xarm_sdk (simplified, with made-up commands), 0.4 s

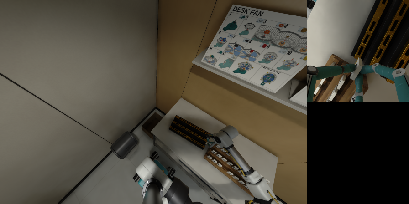R 508 -187 175, 0 0 -100, 100 6 0, 3, tips 0 -10 198, 4 5 197, -4 5 197. Base. Camera 35 38 1127, 41 38 -83, 67 -74 -1
arm.set_servo_cartesian([508.2, -187.0, 175.3, -179.7, 0.1, 93.4])
arm.set_gripper_position(14)
arm.move_thumb(0.0, -10.5, 197.6)
arm.move_index(3.7, 5.3, 197.2)
arm.move_middle(-3.8, 5.3, 197.1)
base.move(0.0, 0.0, 0.0)

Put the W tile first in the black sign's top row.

arm.set_servo_cartesian([534.6, -60.9, 185.0, -180.2, -0.3, 95.1])
arm.set_gripper_position(198)
arm.move_thumb(0.0, 17.8, 185.1)
arm.move_index(-26.5, -15.6, 178.3)
arm.move_middle(26.3, -15.5, 178.3)
base.move(0.1, 0.2, 0.0)
